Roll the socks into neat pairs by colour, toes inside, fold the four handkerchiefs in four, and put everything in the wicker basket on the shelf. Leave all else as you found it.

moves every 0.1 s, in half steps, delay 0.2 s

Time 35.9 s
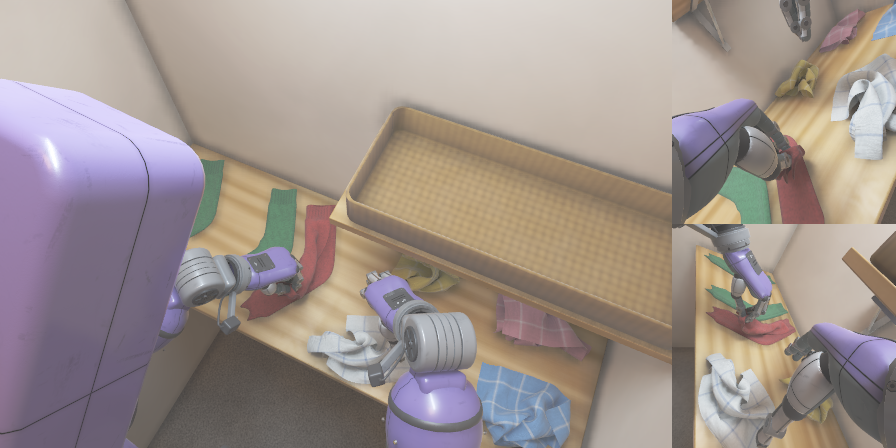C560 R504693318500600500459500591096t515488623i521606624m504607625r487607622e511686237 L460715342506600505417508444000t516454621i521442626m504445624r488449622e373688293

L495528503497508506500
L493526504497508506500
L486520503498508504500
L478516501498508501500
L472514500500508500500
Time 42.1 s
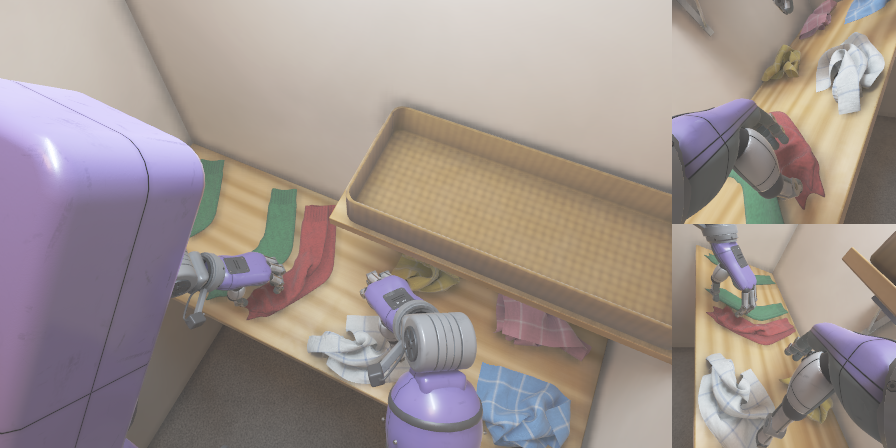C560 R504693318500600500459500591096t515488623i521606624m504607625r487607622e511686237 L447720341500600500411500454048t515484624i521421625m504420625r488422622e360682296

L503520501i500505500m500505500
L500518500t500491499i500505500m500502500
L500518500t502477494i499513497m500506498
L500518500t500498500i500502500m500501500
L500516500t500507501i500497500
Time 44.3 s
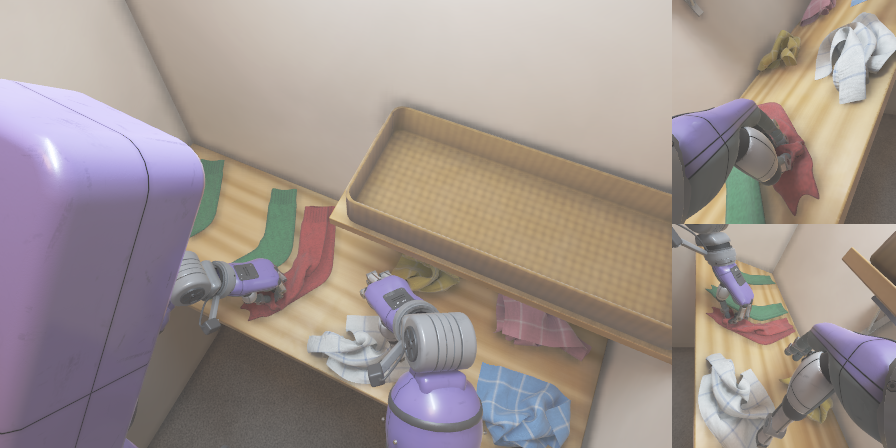C560 R504693318500600500459500591096t515488623i521606624m504607625r487607622e511686237 L449730342500600500413500451000t517454619i521440624m504442622r488440622e364684294

L504500502t503477487i499522491m500507497r500502500
L504500502t504473484i498524490m501508497r500502500
L505502502t503472483i496525489m501509496r500503500
L505500502t503473483i492522490
L504500502t504472483i494524489m500510496r500502500
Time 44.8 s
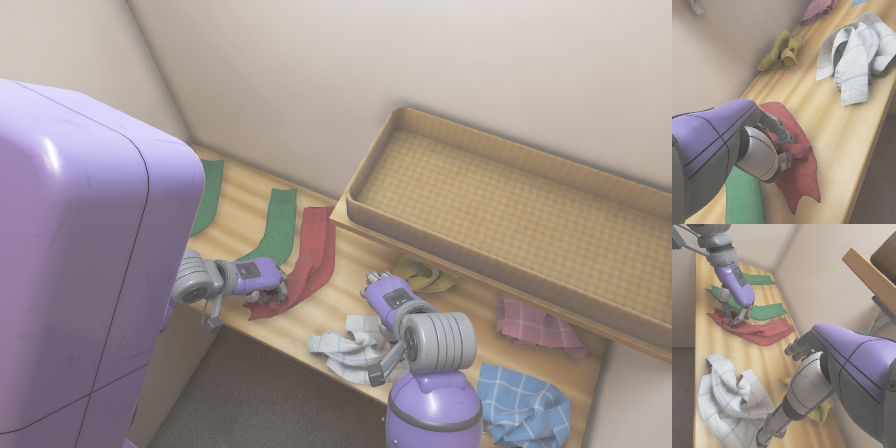C560 R504693318500600500459500591096t515488623i521606624m504607625r487607622e511686237 L450730343500600500413500451000t517452619i527443624m504443623r488444622e364685294

Li497526488m500511496r500502500
L501502502m501512495
Lt506471482i497527487
Lm502512494r500501500
hold
Lm501513494r500501500
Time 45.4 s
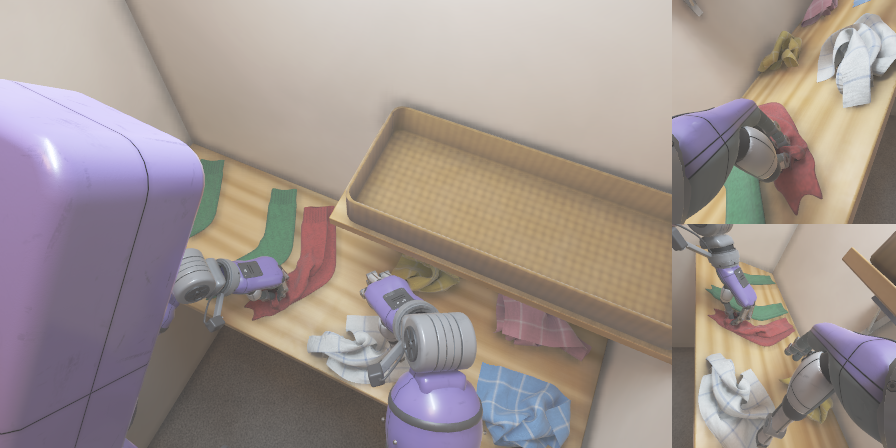C560 R504693318500600500459500591096t515488623i521606624m504607625r487607622e511686237 L450729343500600500413500451000t515452620i522441626m504443625r488448622e365685295

Li497528487
hold
Lt506470481
Li497528486r500501500
Lm501513494
Lt506469480
hold
Lm501514493
hold
hold
Lr500501500
hold
Li497529486
hold
hold
hold
Lt507468480
hold
hold
hold
hold
hold
Lt507468479
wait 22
Lt506471482i497527487m502513494
L497500499t503486494i498517493m502507497r500497500
Lt501506502i499503498m502499499r500491500
L497498499t501512504i499501499m502499500r500492500
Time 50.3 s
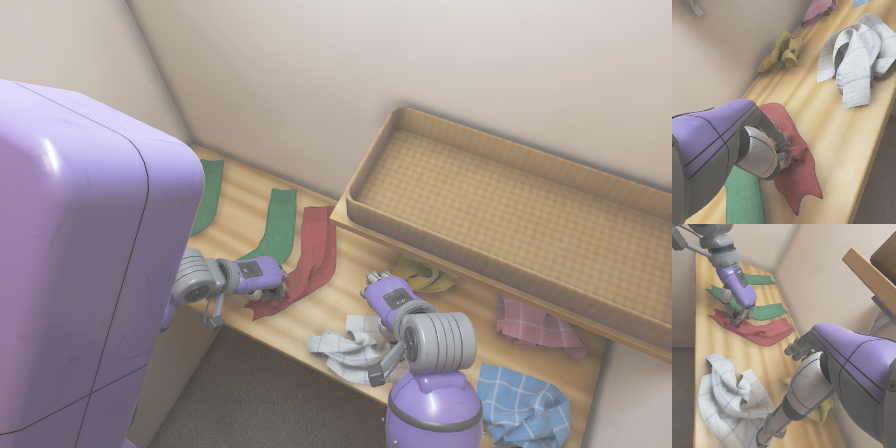C560 R504693318500600500459500591096t515488623i521606624m504607625r487607622e511686237 L450729343500600500413500451000t514452621i522442626m502444625r488450622e365685295

Lt501519504i499496499m501494500r500491500
L499496498t501514503i499499499m500497500r500497500
L499494498t500511501i499493500m500493500r500493500
L497492499t500501500i500498500m500499500r500498500
L497492499t500504499i500493500m500494500r500493500
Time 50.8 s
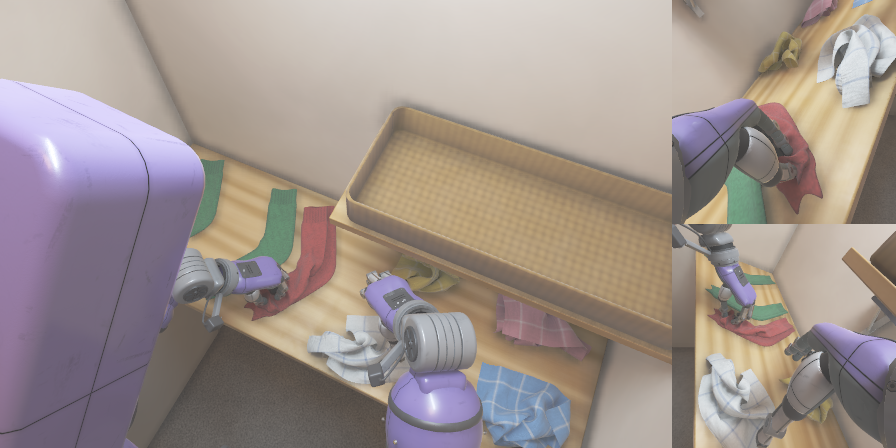C560 R504693318500600500459500591096t515488623i521606624m504607625r487607622e511686237 L450728343500600500413500451016t516470625i521439625m504438625r488439622e364685295

L496492498t500500499i500498500m500499500r500498500
L496492498t500506500i500494500m500493500r500493500
L496492498t500502500i500498500m500498500r500498500
L497492499t500506500i500494500m500493500r500493500
L497492499t500502500i500498500m500498500r500498500
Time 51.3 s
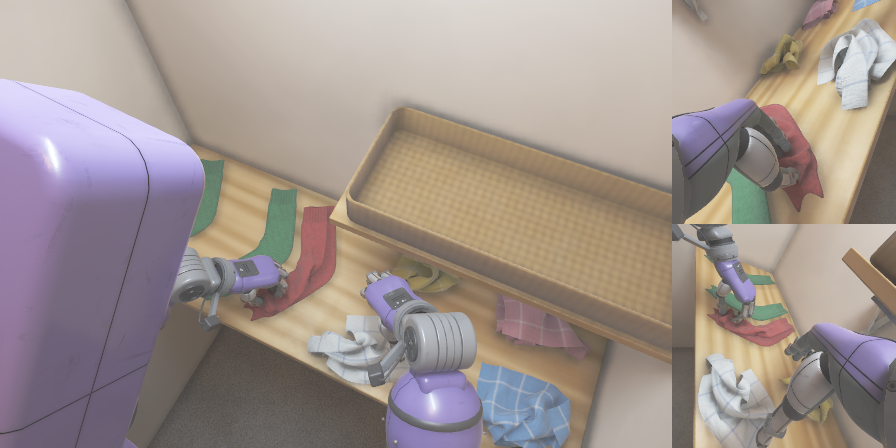C560 R504693318500600500459500591096t515488623i521606624m504607625r487607622e511686237 L449726343500600500413500451026t515474624i521433625m504433625r488432622e364684295

L494496497t500506500i500494500m500494500r500494500
L491500496t500502500i500498500m500498500r500499500
L490502494t500506500i500494500m500495500r500495500
L490502494t500502500i500498500m500499500r500498500
L490502494t500506500i500495500m500495500r500494500
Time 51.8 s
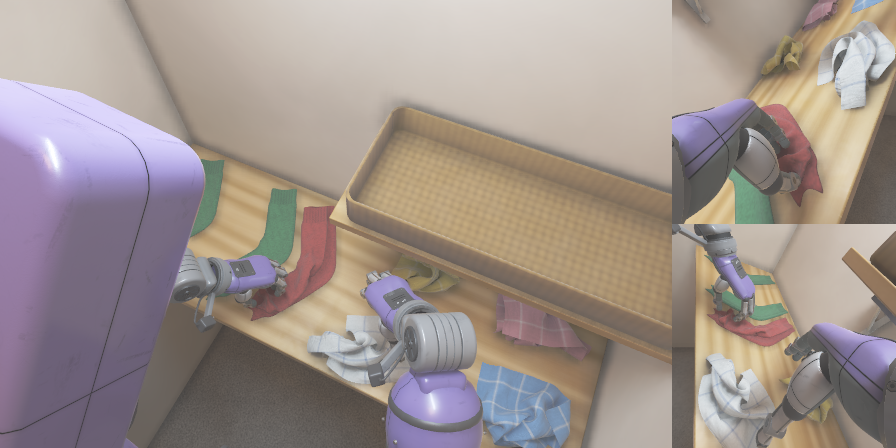C560 R504693318500600500459500591096t515488623i521606624m504607625r487607622e511686237 L448725342500600500413500451037t515479624i521427625m504427625r487427622e362684295

L491502496
L494506497i500497500e499502489
L496512498
L499514498
L502514499
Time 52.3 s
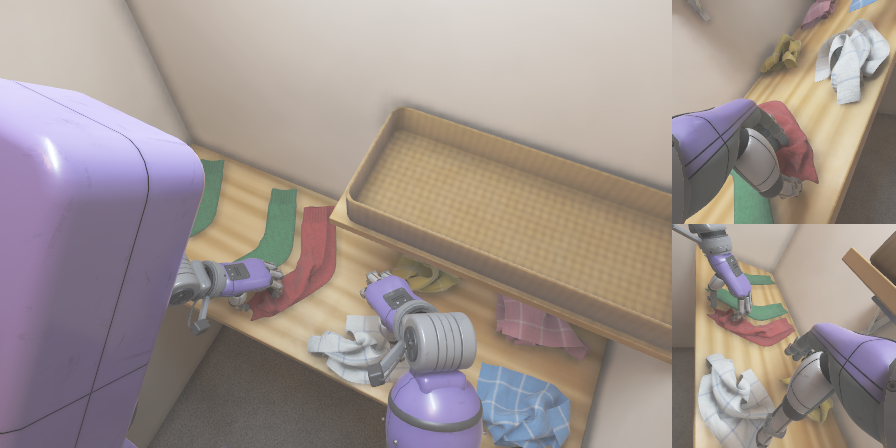C560 R504693318500600500459500591096t515488623i521606624m504607625r487607622e511686237 L446726341500600500413500451048t515485624i521422625m504422625r487421622e360683293

L502514499
L500514500
hold
L500504500
hold
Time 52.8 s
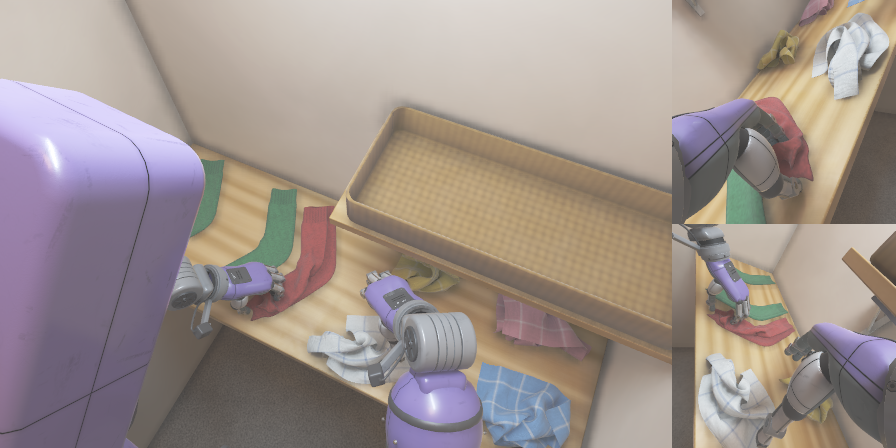C560 R504693318500600500459500591096t515488623i521606624m504607625r487607622e511686237 L446730341500600500413500451048t515485624i521422625m504422625r487421622e361684291

Lm500499500
hold
L505500504501500497500i500499500
L510498506503500494500
L508500507505500493500
L504502502505500493500
L500504500504500491500
L499506498504500491500t500498500i500502500m500502500r500502500
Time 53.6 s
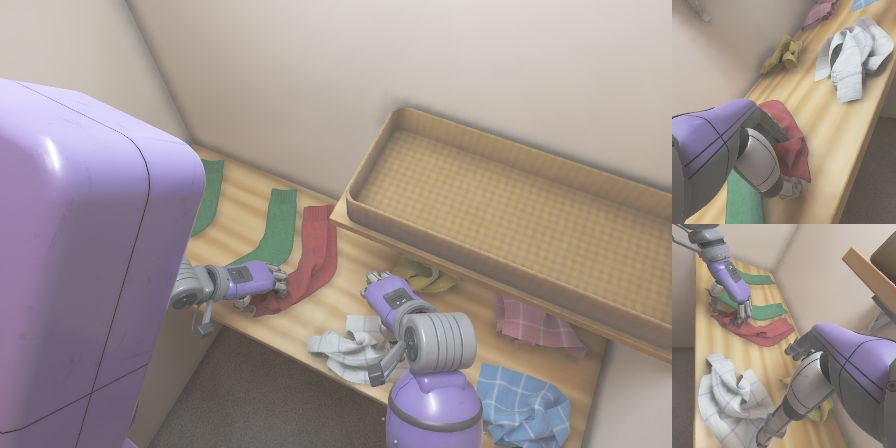C560 R504693318500600500459500591096t515488623i521606624m504607625r487607622e511686237 L447730342504600503413505451049t515485624i521421625m504421625r487421622e361684291

Lt500493499i500503500r500506500
L500506500t501483497i500508499m500504499
L504508502t502469493i500516497m500508498
Lt503467490i500518496m500510498r500503500
L505502502t504466486i499522494m500513497r500505500
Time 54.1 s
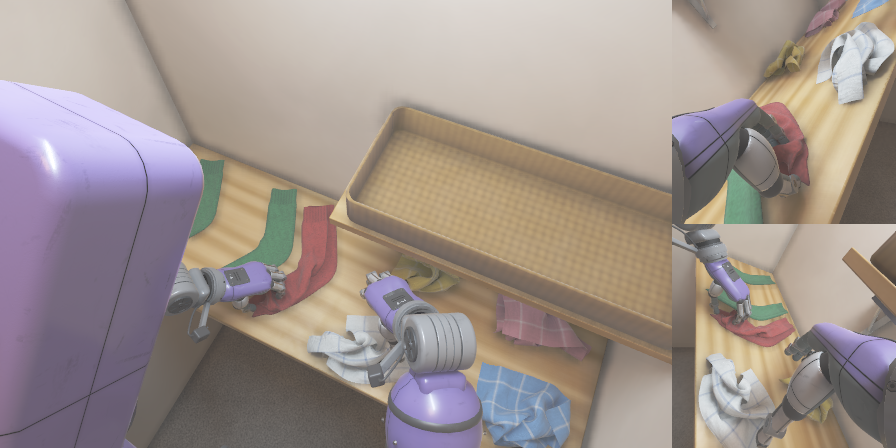C560 R504693318500600500459500591096t515488623i521606624m504607625r487607622e511686237 L447730342509600505413510451028t516471622i521429624m504425624r487426622e359684289

L503500501t502483493i499514496m500510498r500507500
L503500501t501494499i499510498m500506500r500508500
L504500502t500500501i500507499m500502501r500507500
Lt500504503i500505500m500500502r500506500
Lt499506503i501503500r500505500
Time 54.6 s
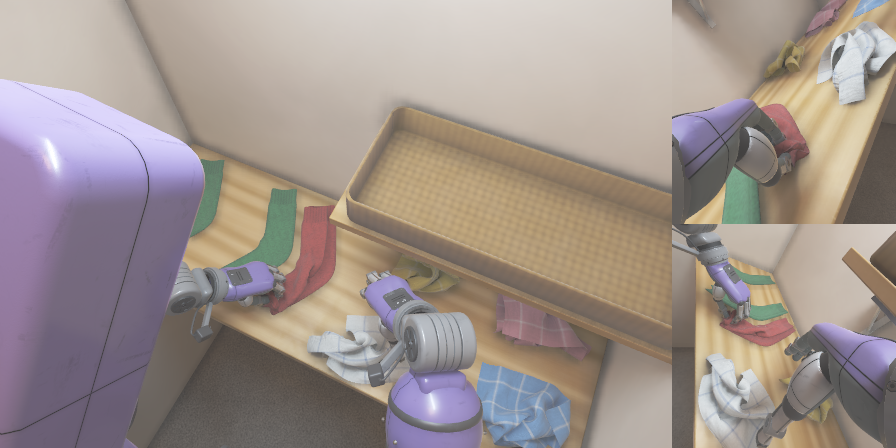C560 R504693318500600500459500591096t515488623i521606624m504607625r487607622e511686237 L448730342509599505413510451001t517454618i520438624m504437623r487434622e360684289

Lt499506503
Lt499505502i500500501m500500501r500503500
Lt500505502i500499501
Lt500504502
Lr500501499
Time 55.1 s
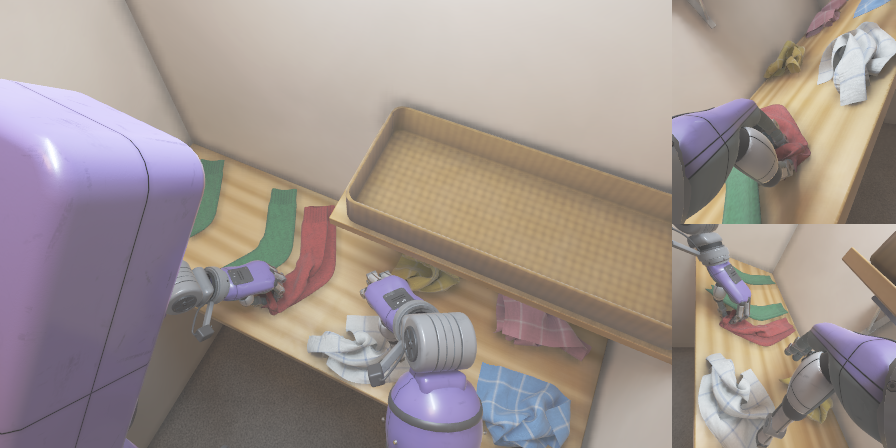C560 R504693318500600500459500591096t515488623i521606624m504607625r487607622e511686237 L449730342509599505413510451008t515462622i521440624m504438624r487441622e360684290

Lt500502501r500501499
Lr500502500
hold
Lm500500501
Lt500503501i500498501r500499500
Lt500505501i500497501m500498501r500495500
Lt499507501i500496501m500497501r500492500
Li500496500m500497500
Lt499507500i500496500m500497500
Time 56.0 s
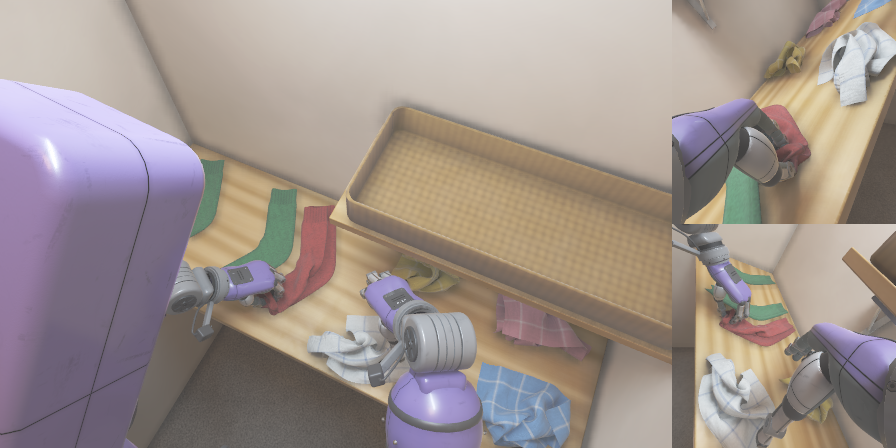C560 R504693318500600500459500591096t515488623i521606624m504607625r487607622e511686237 L449730342509599505413511451011t516465624i521439625m504438625r487442622e360684290

Lt500506501
Lt500507501
Lt500503501m500500501r500503500
Lt500498501i500504500m500504500r500505500
hold
